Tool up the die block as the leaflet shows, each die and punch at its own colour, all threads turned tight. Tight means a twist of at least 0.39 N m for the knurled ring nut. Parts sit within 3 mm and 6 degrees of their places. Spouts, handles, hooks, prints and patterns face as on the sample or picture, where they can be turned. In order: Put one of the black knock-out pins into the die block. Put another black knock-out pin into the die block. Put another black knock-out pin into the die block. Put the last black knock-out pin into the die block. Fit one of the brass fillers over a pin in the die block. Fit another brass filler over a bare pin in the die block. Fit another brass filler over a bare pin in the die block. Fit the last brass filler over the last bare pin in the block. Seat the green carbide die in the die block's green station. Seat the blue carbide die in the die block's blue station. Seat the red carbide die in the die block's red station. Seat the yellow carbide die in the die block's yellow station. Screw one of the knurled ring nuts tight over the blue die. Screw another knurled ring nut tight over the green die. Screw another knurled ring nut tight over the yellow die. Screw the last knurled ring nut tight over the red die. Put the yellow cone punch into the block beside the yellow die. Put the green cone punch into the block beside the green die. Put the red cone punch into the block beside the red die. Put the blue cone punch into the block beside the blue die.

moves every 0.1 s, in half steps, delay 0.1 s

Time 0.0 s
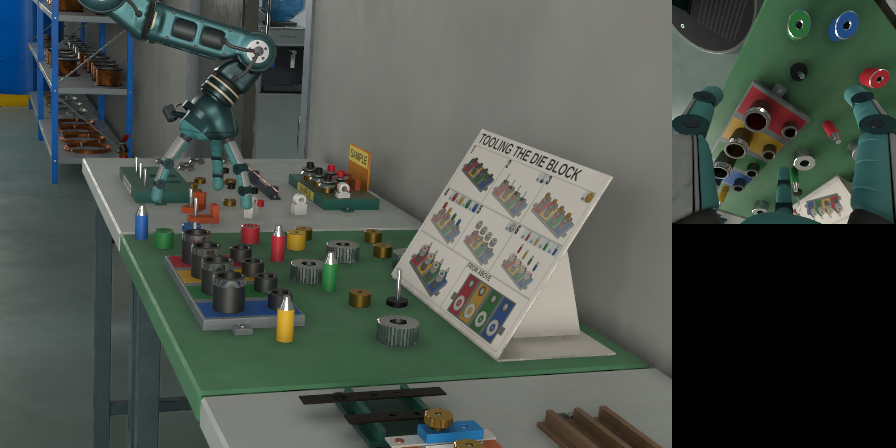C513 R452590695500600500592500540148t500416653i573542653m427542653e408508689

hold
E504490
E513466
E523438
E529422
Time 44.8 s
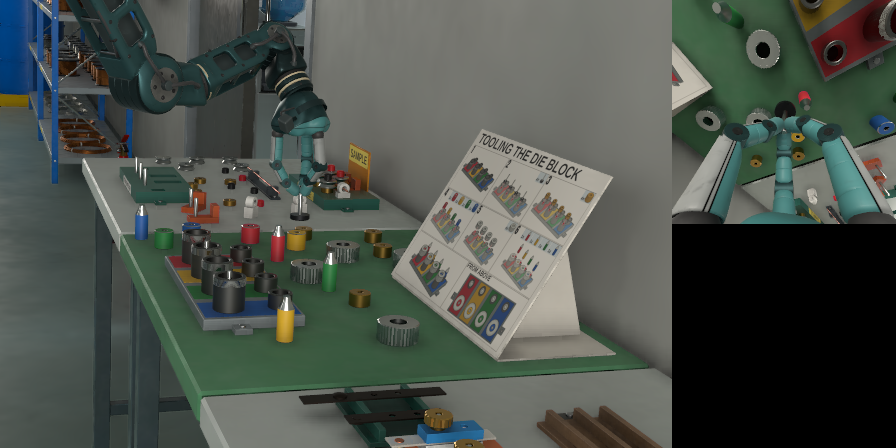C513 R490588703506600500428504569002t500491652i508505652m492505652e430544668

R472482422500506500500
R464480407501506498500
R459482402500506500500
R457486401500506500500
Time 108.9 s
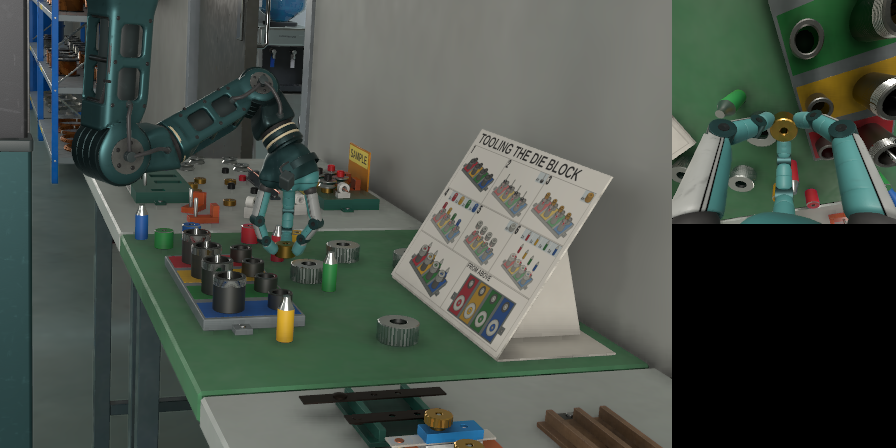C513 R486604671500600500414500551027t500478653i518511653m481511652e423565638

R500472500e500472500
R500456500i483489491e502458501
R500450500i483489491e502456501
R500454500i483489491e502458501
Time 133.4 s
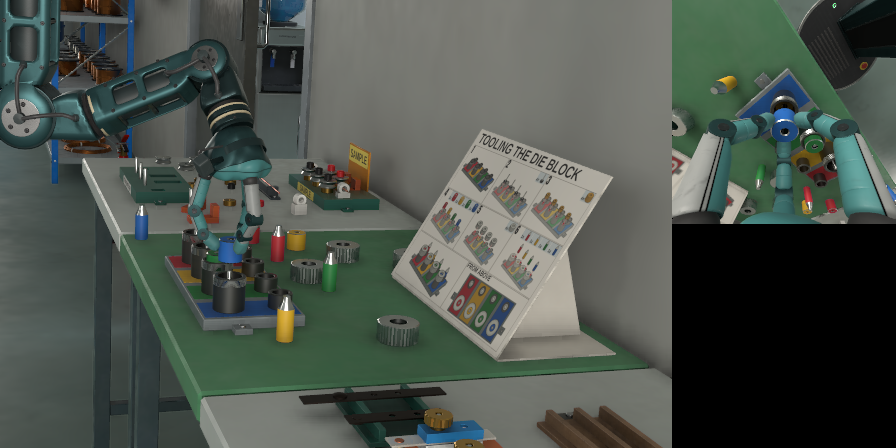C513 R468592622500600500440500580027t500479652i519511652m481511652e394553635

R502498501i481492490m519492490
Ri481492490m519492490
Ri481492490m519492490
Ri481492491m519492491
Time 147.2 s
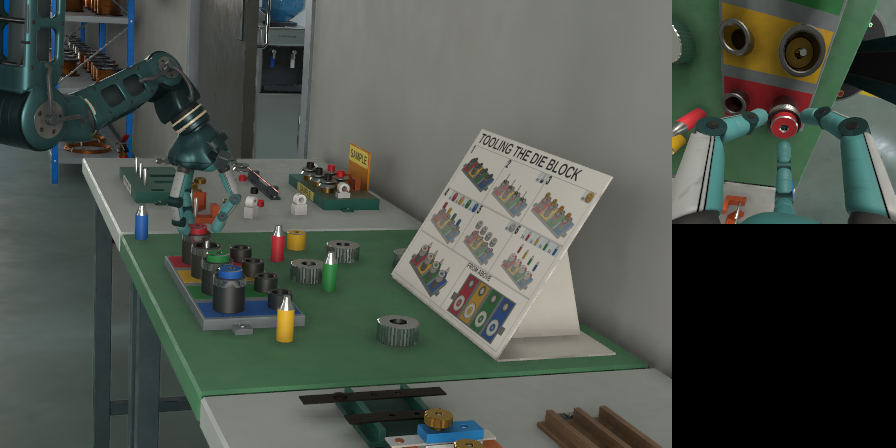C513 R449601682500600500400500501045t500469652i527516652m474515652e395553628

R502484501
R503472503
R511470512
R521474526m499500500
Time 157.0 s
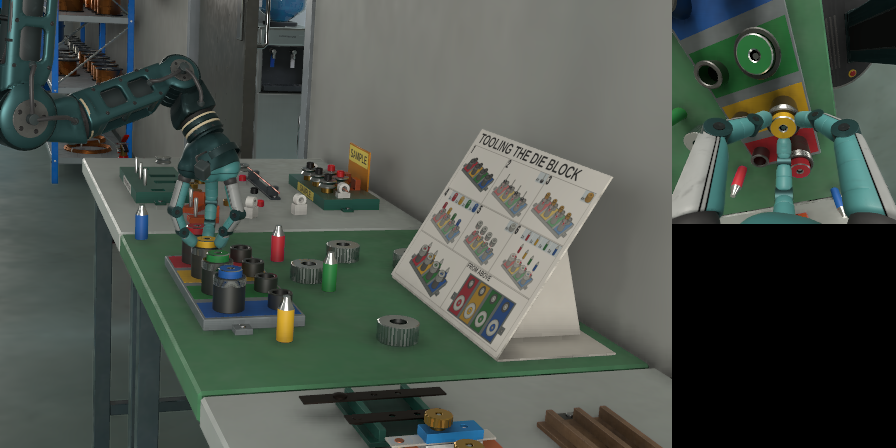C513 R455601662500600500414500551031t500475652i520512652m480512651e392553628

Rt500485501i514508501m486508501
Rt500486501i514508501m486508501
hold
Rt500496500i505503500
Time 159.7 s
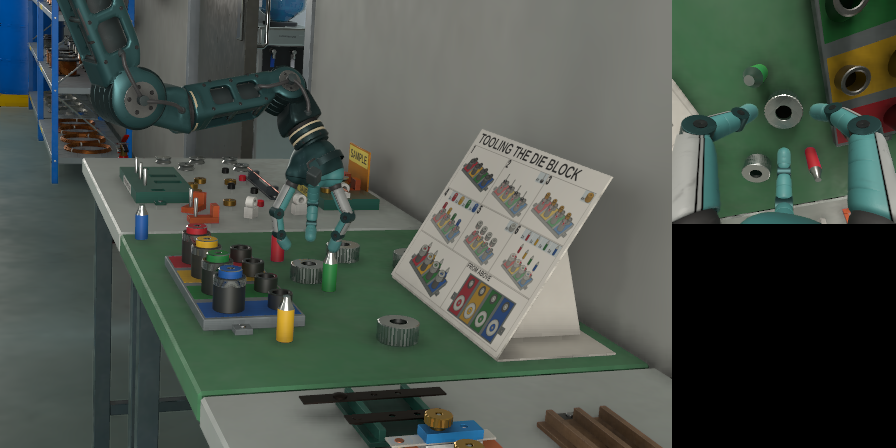C513 R495604680499600500414500551070t500457652i537522653m463522653e426547653

hold
R500508500
R501520498
R499536496
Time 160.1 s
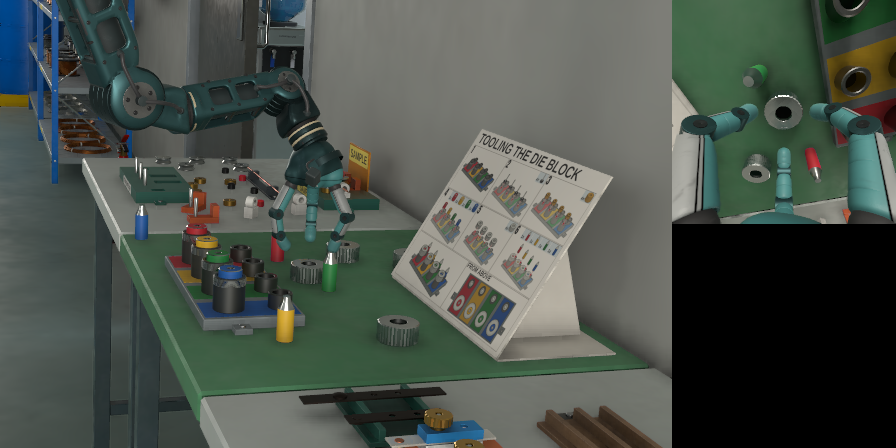C513 R495605680500600500414500551070t500457652i537522653m463522653e426547652

R499550497
R499546497
R500530500
R500514500
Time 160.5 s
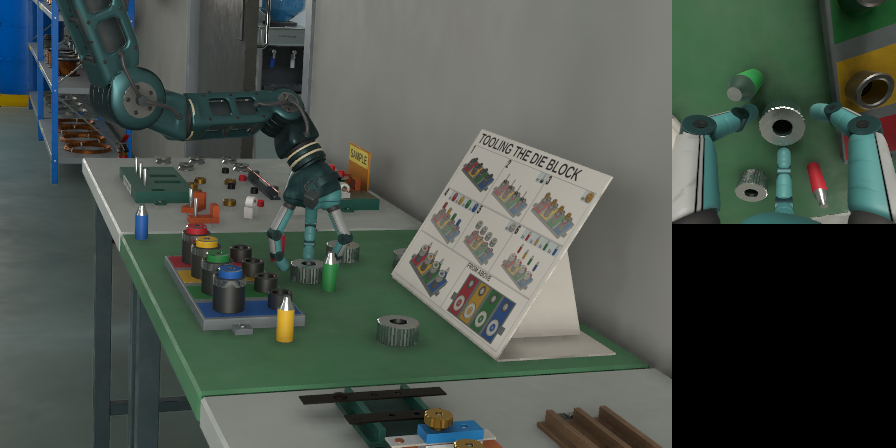C513 R495614680499600500414500551070t500457652i537522653m463522653e426547652

hold
hold
hold
Rt500503500i497498500m503498500
Rt500505500i495497500m504497500
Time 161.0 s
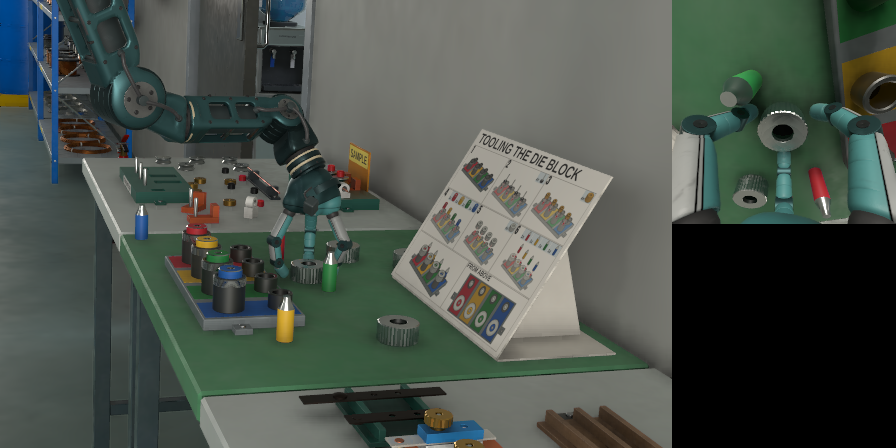C513 R495615680500600500414500551070t500457652i537522653m463522653e426547652

Rm504497500
Rt500505500i495497500m505497500
Rt500505500i495497500m505497500
Rt500505500i495497500m505497500
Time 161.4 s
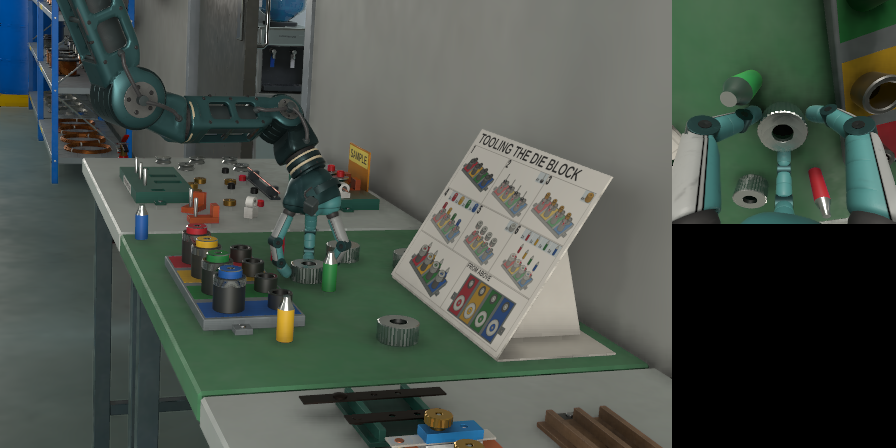C513 R495615680500600500414500551059t500462652i532519653m467519653e426547652

Rt500499500i495497500m500500499
Rt500505499i494496498m507496498
Rt500512496i486492494m516491494
Rt500519493i479488490m523486490
Ri479488490m523486490
Rt500518494
hold
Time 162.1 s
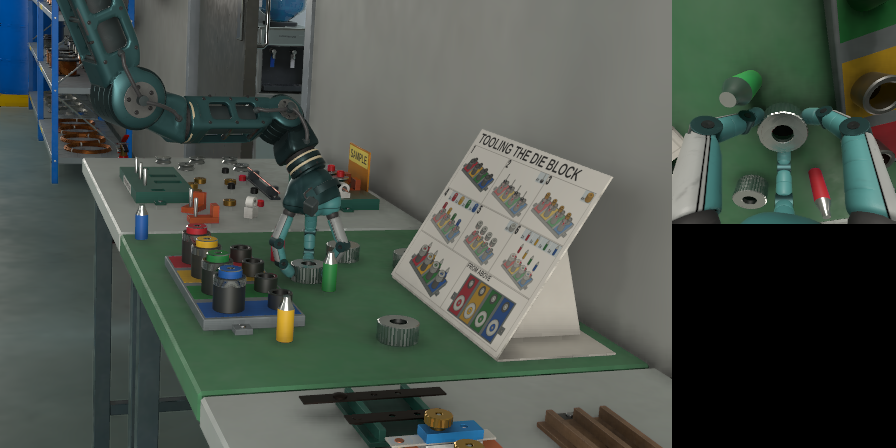C513 R495616680500600500414500551052t500465652i528516652m470518652e426547652

hold
R497476501
R494452500501502498500
R477432495503504499500
R460422481503506499500
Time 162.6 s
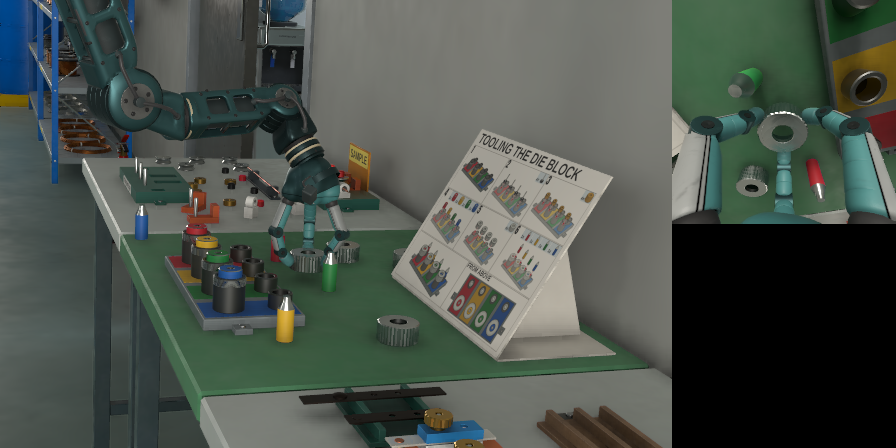C513 R494609680500600500414500552052t500465652i528516652m470518652e425548652

R456424455502508501500
R460434429500510500500
R461448410500510500500
R464460403500510500500
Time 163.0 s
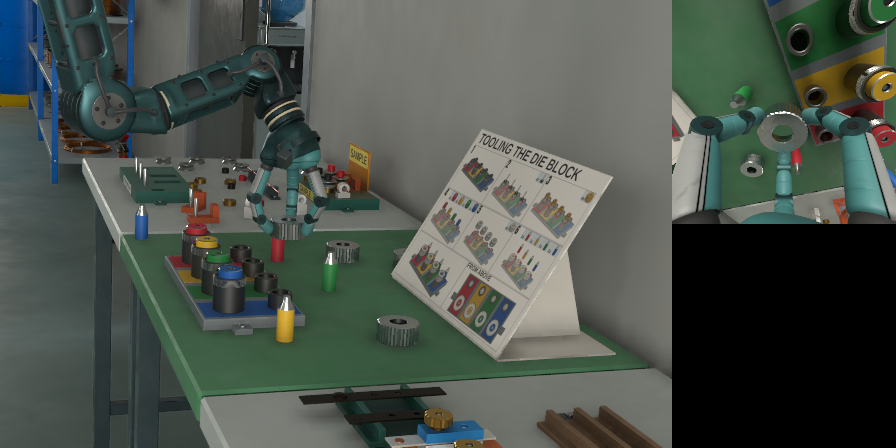C513 R485594669501600501418500557052t500465652i528516652m470518652e417551645

R463472398499512502500
R464482396497512501500
R462492396497512501500m522486491
R462496396497512501500m522486491
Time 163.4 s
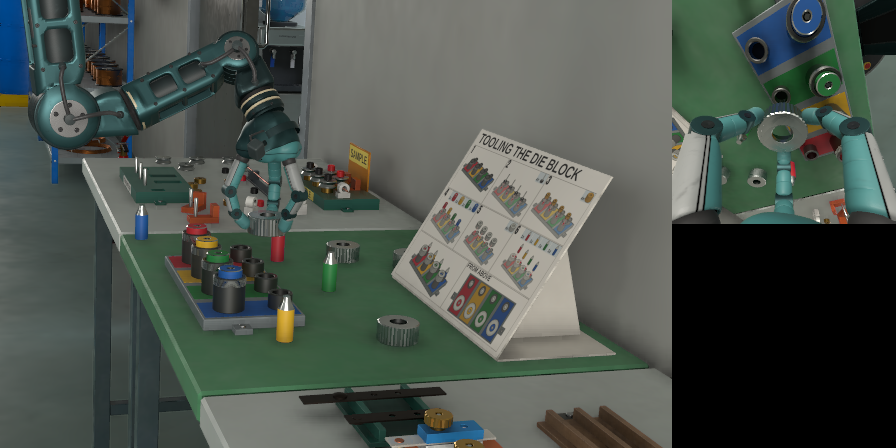C513 R478589648501600501422500563052t500465652i528516652m470518652e406553637

R459500397497514501500m522485491
R460504401497514501500m522485491
R471510426497510501500m522485491
R483512455497506501500m522485491
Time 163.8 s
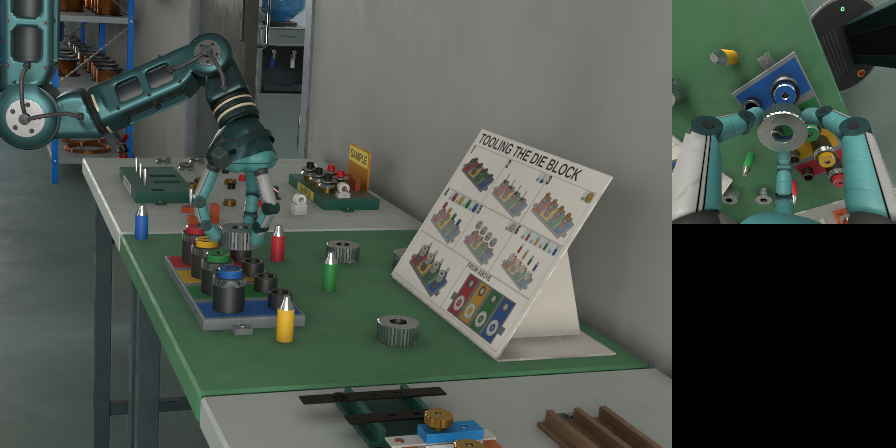C513 R469590627500600501429500570051t500465652i528516652m470517652e395553634

R491516481m522485490
R496518492m522485490
R499512497m522485490
Rm522485490
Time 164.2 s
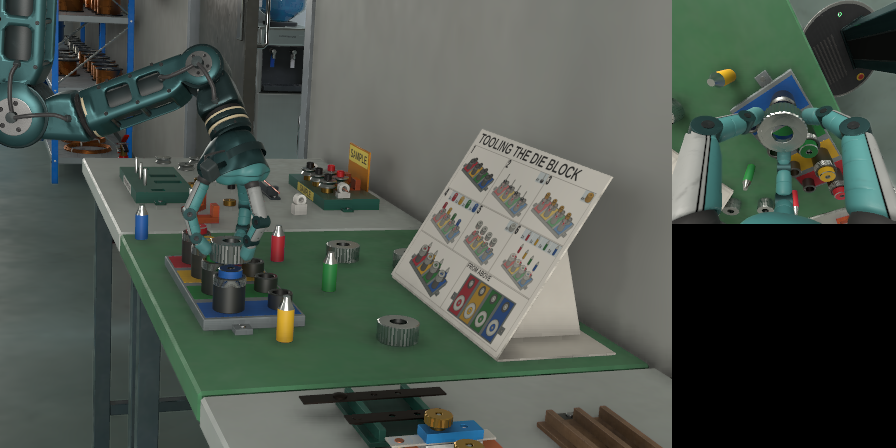C513 R468594622499600500430500571051t500465652i528516652m470517652e392553635

Rm522485490
Rm522485490
R500500500m522485490
R500504500m522485490
R500508500m522485490
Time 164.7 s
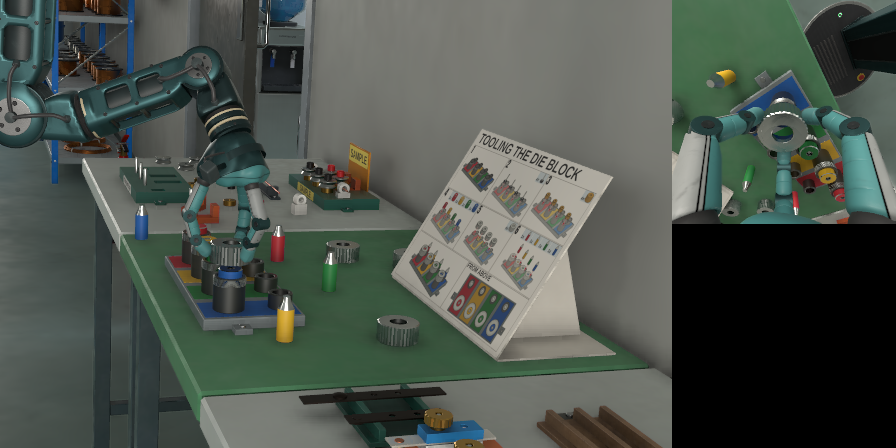C513 R468594622500600500430500571051t500465652i528516652m470517652e392553635

R500510500m522485490
R500510500m522485490
R500510500m521484490
R500510500m521484490
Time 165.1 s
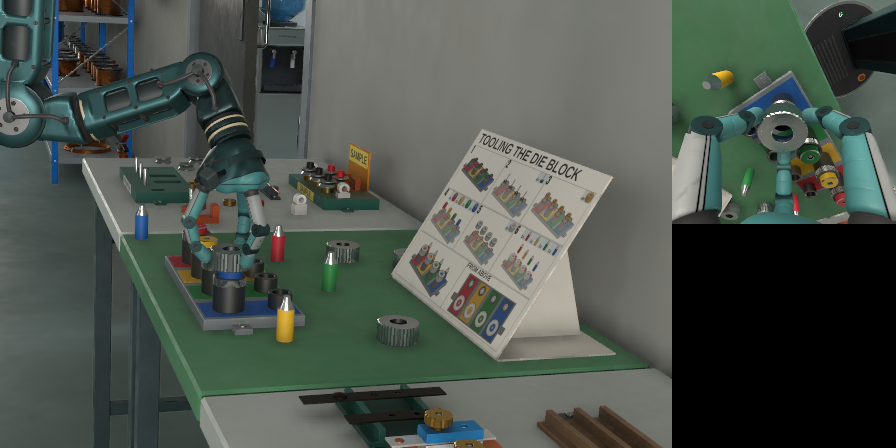C513 R468596622499600500430500571051t500465652i528516652m470517652e391553635

R500510500m521484490
R500510500m521484490
R500510500m521484490
R500510500m521484490
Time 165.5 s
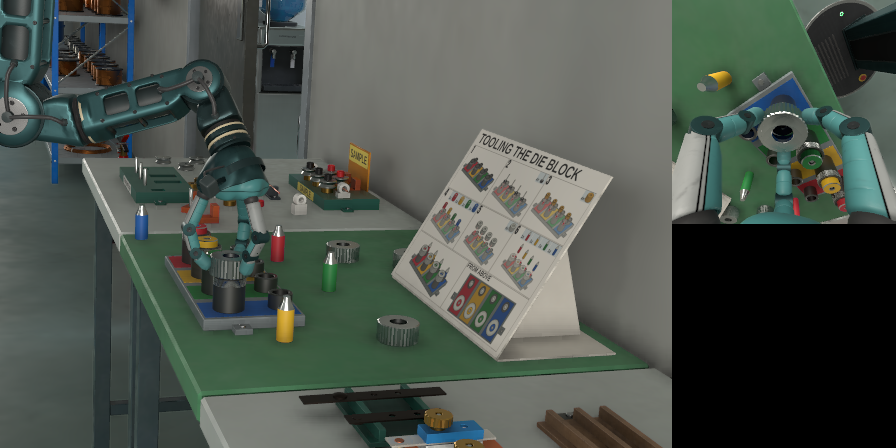C513 R468599622499600500430500571051t500465652i528516652m470517652e391553635

R500510500m521484490
R500510500m521484490
R500510500m521484490
R500512500m521484491
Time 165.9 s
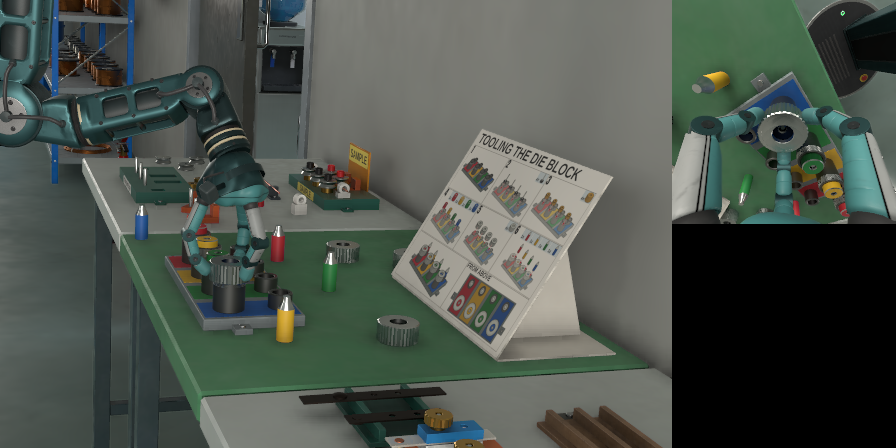C513 R468601622500600500430500571051t500465652i528516652m470517652e390553635

R500498500m521484491
Rm521484491
Ri480489492m521484491
Ri479489491m521484491
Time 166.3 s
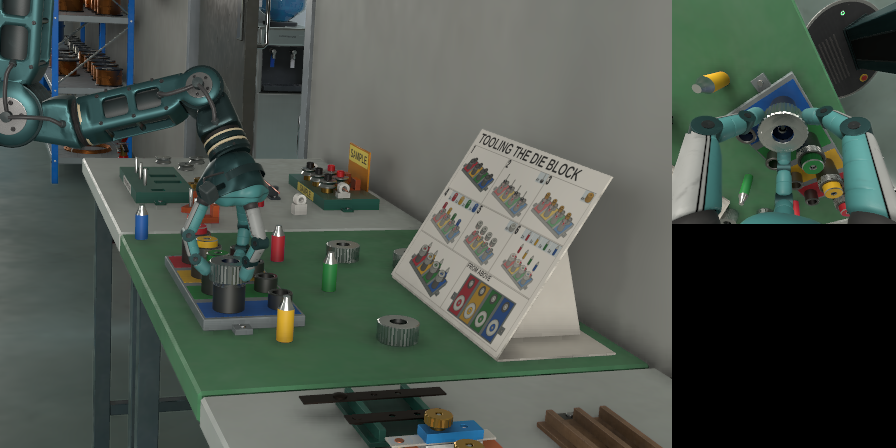C513 R468600622500600500430500571051t500465652i528516652m470517652e390553635

Rm521484491
Rm521484491
Rt500509497i489494496m511491496
Rt500499500i499500500m501500500
R500498500500496500500i501500500m499500500
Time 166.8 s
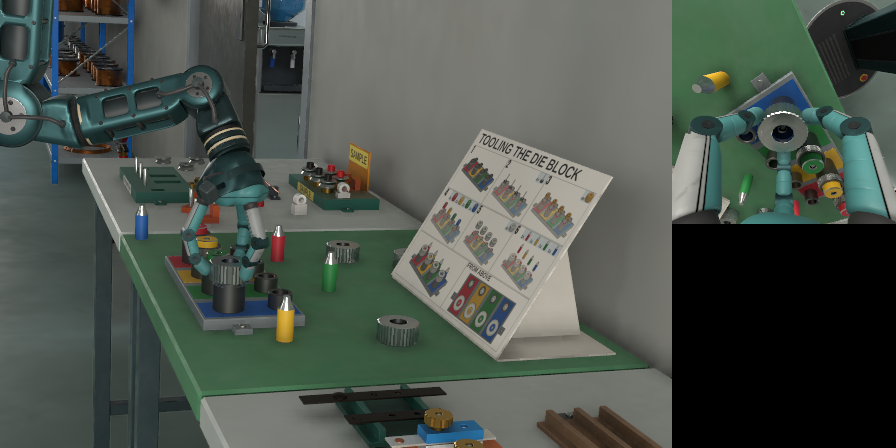C513 R468600622500600500430500571052t500464652i528516652m469518652e390553635

R500498500500492500500t500499500i501501500m499501500
R513498485500490500500t500499500i501501500m499501500
R534498460t500498500i502501500m498501500
R557498459t500492500i509505500m494504500
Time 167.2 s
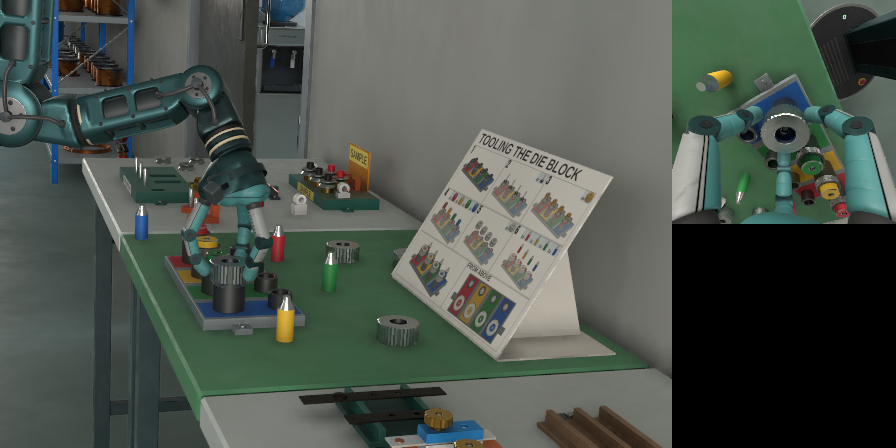C513 R469600621499600500426500568060t500462652i532518652m465520653e390553635

R572498483t500491500i512507499m495503499
R546500508t500493500i509505499
R487500521i503502500m498501500
R451500537
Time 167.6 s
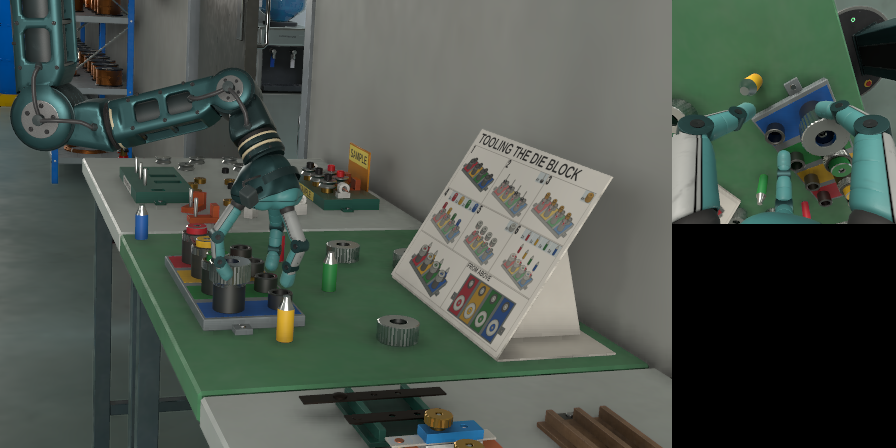C513 R480600618499600500426500567080t500453652i543525652m458524652e402553634

R449500562
R483500574i495497500
R521502572i494496500
R553502550i494496500
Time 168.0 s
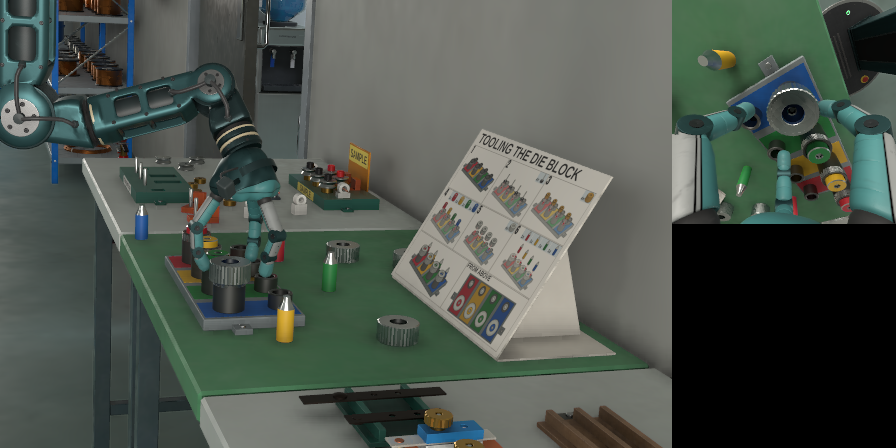C513 R472600629500600499426500567082t500453652i545526653m458524653e394553634

R573500521i493496500
R574500486i491495500
R560500450
R527502429i498499500
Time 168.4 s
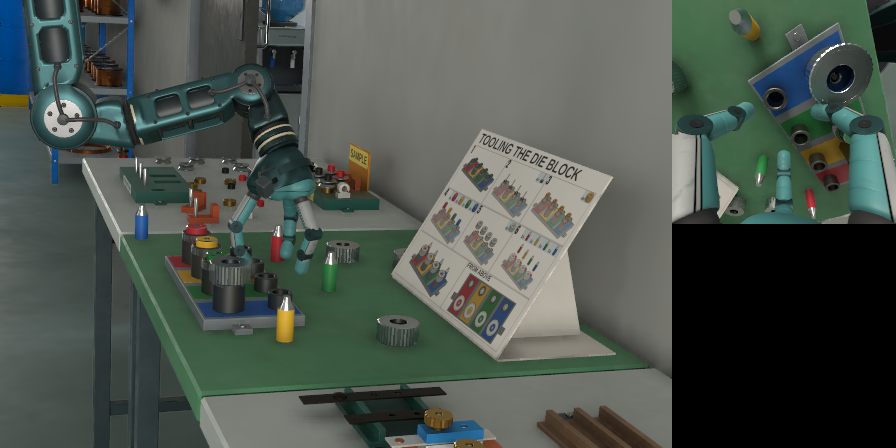C513 R486600633499600500427500568075t500453652i537521652m458524653e407553636

R493502422i502501500
R459502437i504503500
R434502462i507504501
R423504497500500500500i509505501
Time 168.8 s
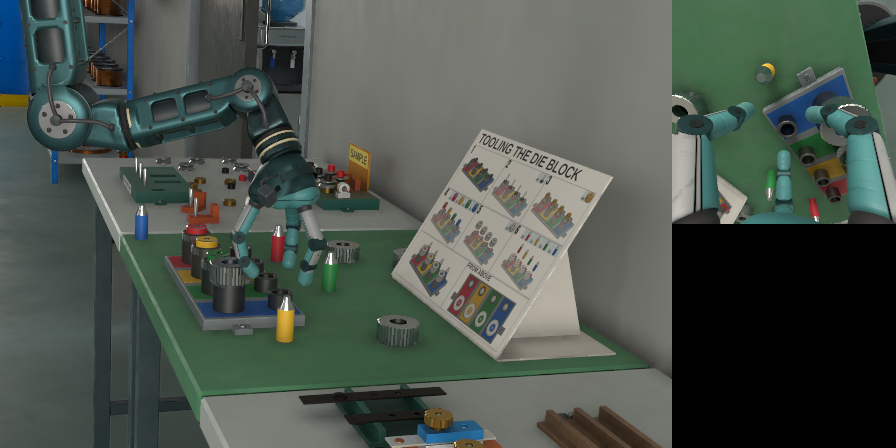C513 R484600619500600500426500568072t500453652i532519651m459524653e407553634

R427504533i511506501
R450504566i509505500
R486502579
R523502572i499499500
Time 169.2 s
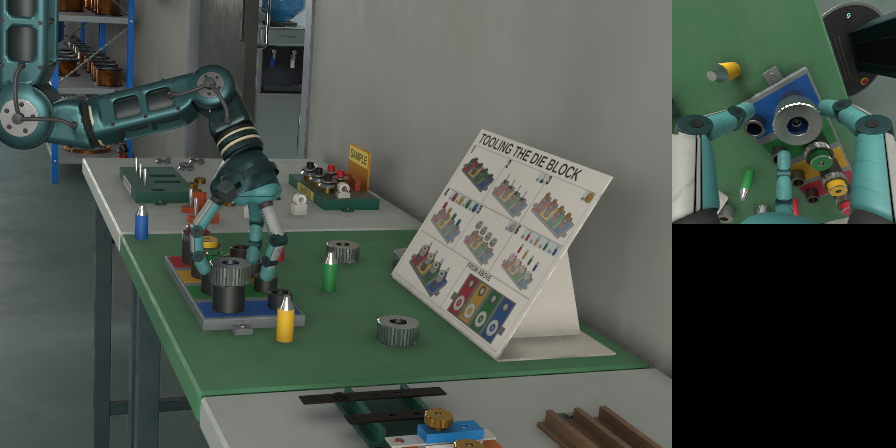C513 R472600626500600500426500567082t500453652i546527652m459524653e395553635

R554502548i497498500
R569502515i495497500
R571500481i492496500
R556500449i491495500
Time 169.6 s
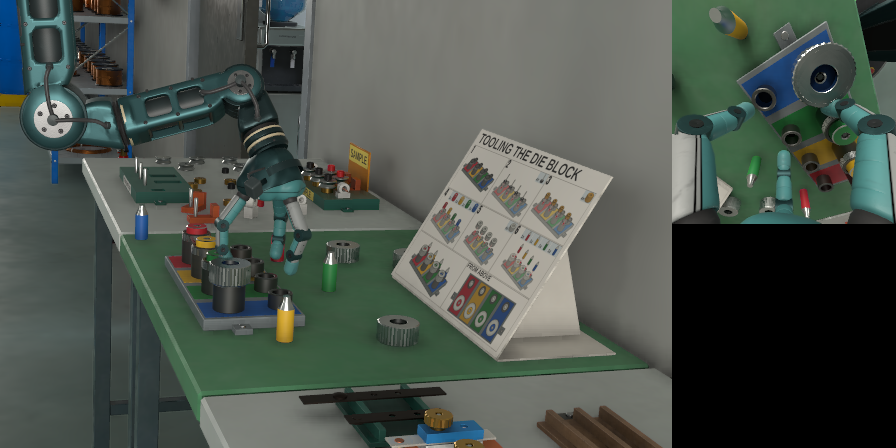C513 R482600635499600501427499569083t500453652i547527652m459524653e404553635

R529502421i495497501
R492504420i500500501
R457504432i504502501
R432504464i506504501
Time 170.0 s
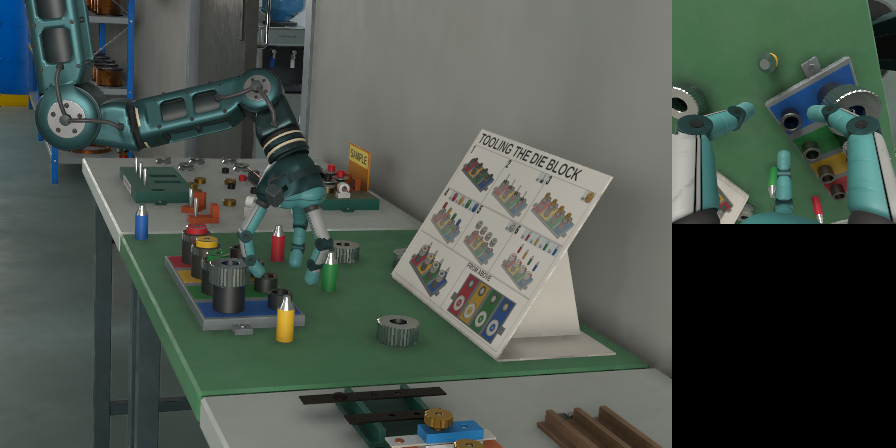C513 R487600621499600500427499568073t500453652i534520652m459524653e410553635

R420504500i509505501
R430504535i510506501
R450504566i506504500
R489502576
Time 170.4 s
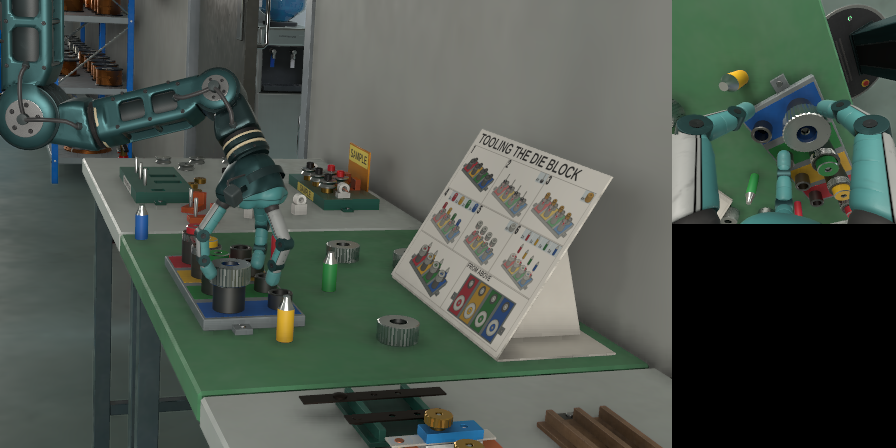C513 R473600622500600500426500567082t500453652i546527653m459524653e397553635

R524502570i497498500
R520502544i496498500
R476500511i494496500
R451500468i495497500
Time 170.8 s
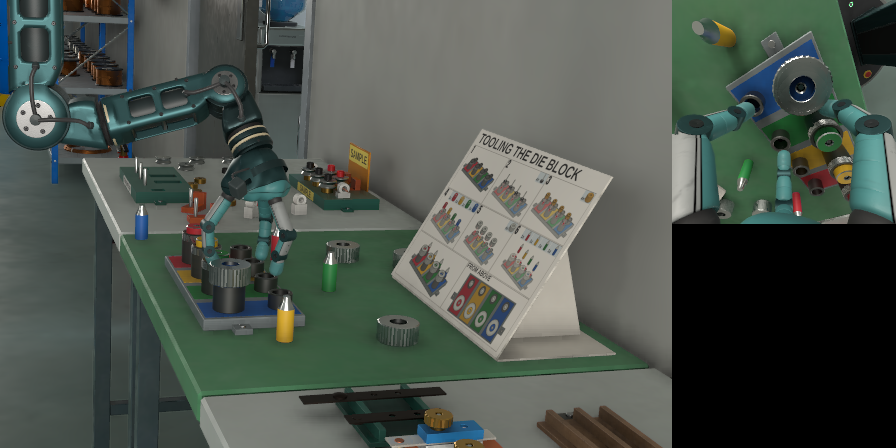C513 R475601634500600500426500568081t500453652i545526653m459524653e398553634

R465498426
R499498422
R532500453
R535502501
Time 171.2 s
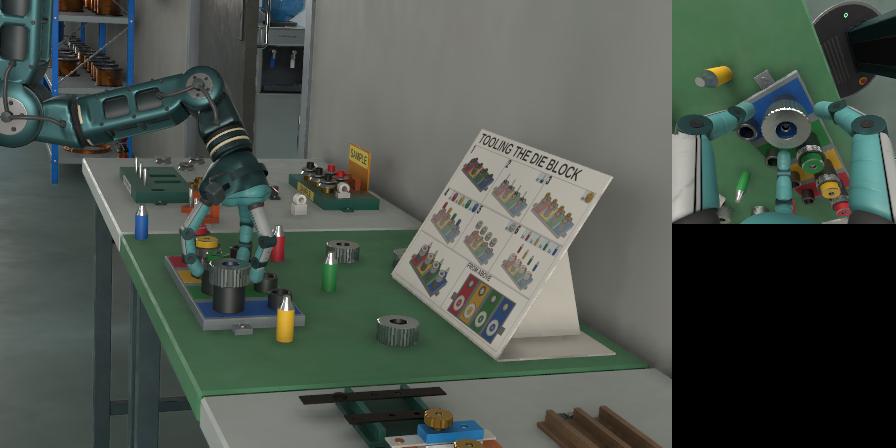C513 R470601622500600500427500568079t500453652i542524653m459524653e391553635

R512502542
R503500564
R521498567i492496499
R516500549i490495499
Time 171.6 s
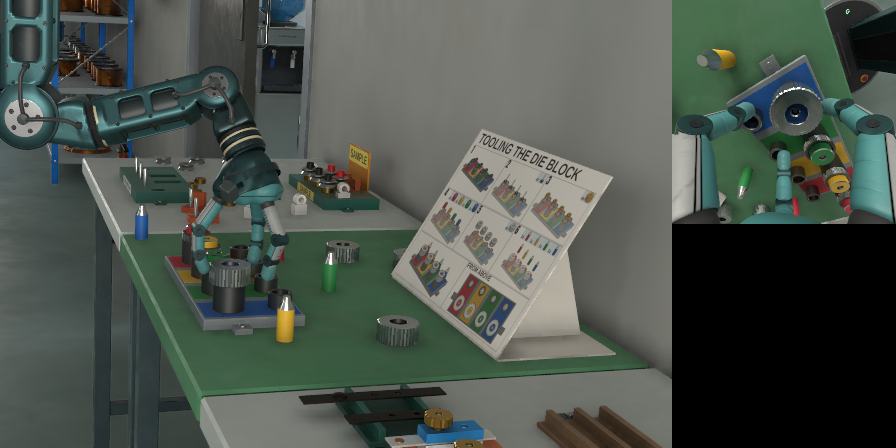C513 R473601629499600500426499568084t500453652i548528653m459524653e395553634

R478500518i490494499
R457500472i491495499
R469500427i499499500
R499498422i502501501
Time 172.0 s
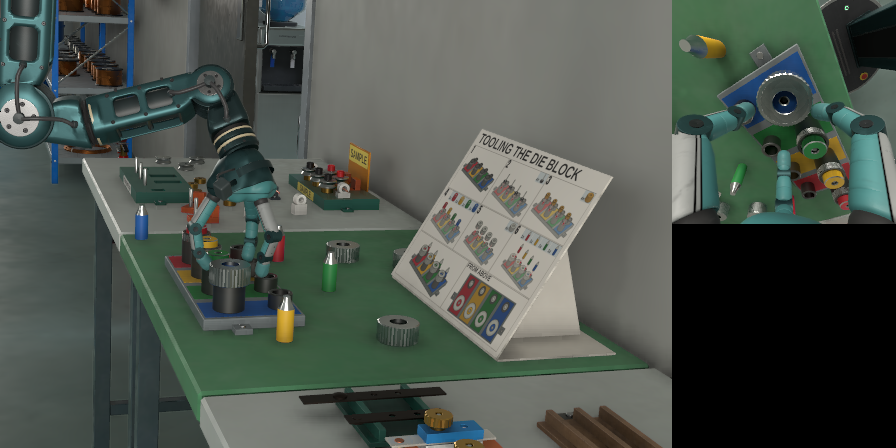C513 R469601629500600500426500568076t500453652i538522652m459524653e392553634

R529498455i503502501
R533500502
R512502542
R503502564
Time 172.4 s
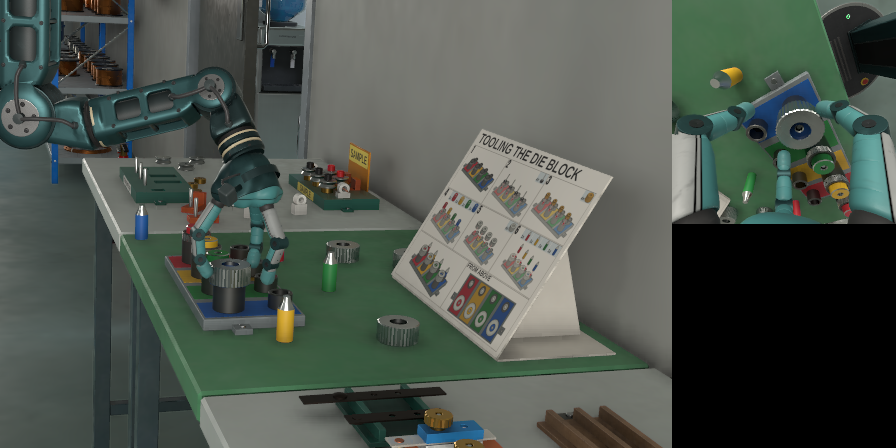C513 R473601622499600500426500568082t500453652i546526653m459524653e395553635

R522500570
R533500555i491495499
R526500529i489493499
Ri488493499
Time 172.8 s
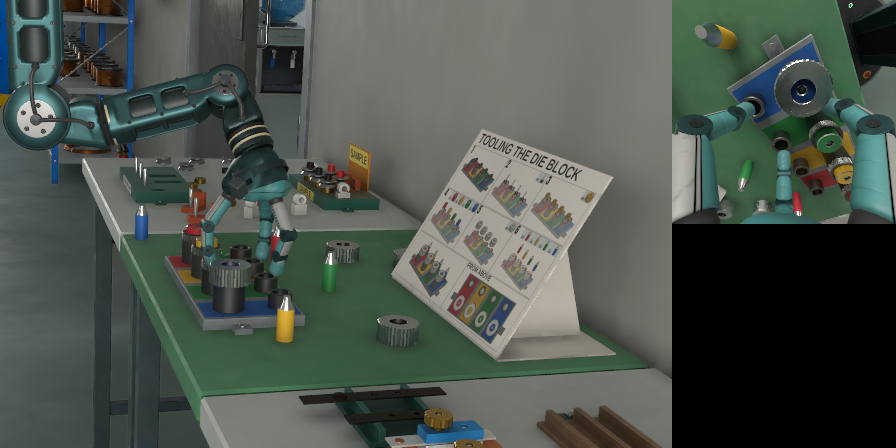C513 R476601634499600500426500568083t500453652i548527652m459524653e399553635

R504500499i489494499
hold
R485498495i490494499
R454500492
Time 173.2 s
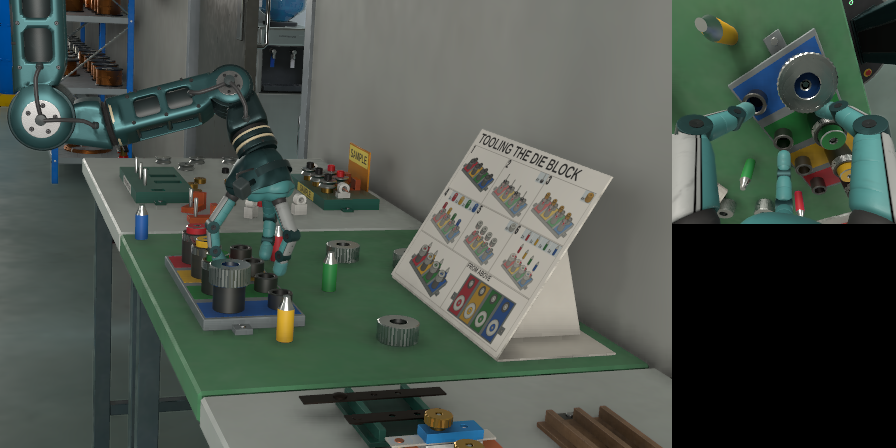C513 R476601634499600500427499568079t500453652i542524652m459524653e400553635

R448500467
R470500428i502501500
R504498422i506503501
R530500453i506504501
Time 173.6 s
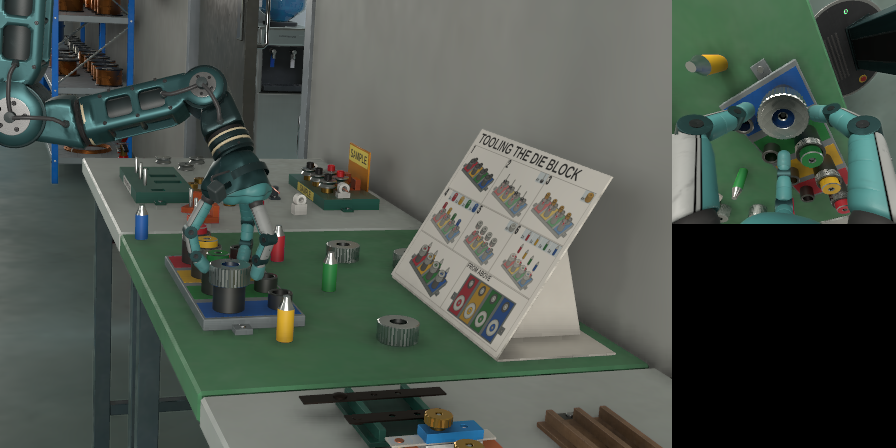C513 R469601624500600500427500568074t500453652i536521652m459524653e391553634

R531502501
R510502543
R503500564i498499500
R522500570i494496500
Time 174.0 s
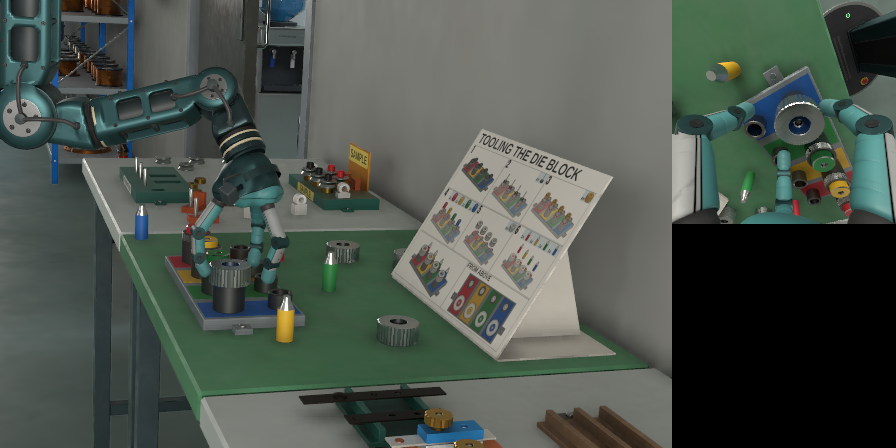C513 R472601625499600500426499567083t500453652i547527653m459524653e395553635

R515498551i491495500
R478498522i489494499
R455500475i490494499
R469500427i498499500
